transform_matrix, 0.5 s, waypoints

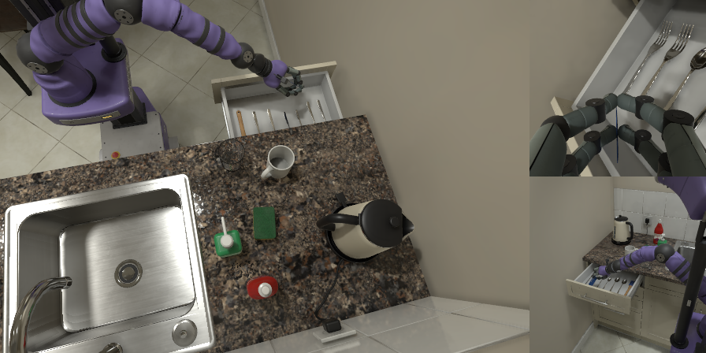R 219 778 136, 15 77 -62, 58 -57 -57, 0, tips 19 -6 146, 18 7 146, -18 7 147, -18 -8 146. Camera 795 459 1060, -27 13 -95, 22 97 7
matrix: 0.799 0.583 0.149 0.219 0.275 -0.574 0.771 0.778 0.535 -0.575 -0.619 0.136; gripper: 0.000; thumb: 0.019 -0.006 0.146; index: 0.018 0.007 0.146; middle: -0.018 0.007 0.147; ring: -0.018 -0.008 0.146

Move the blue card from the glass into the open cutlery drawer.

matrix: 0.820 0.556 0.134 0.225 0.251 -0.559 0.790 0.772 0.515 -0.614 -0.598 0.072; thumb: 0.019 -0.004 0.145; index: 0.018 0.003 0.144; middle: -0.018 0.002 0.145; ring: -0.018 -0.003 0.144
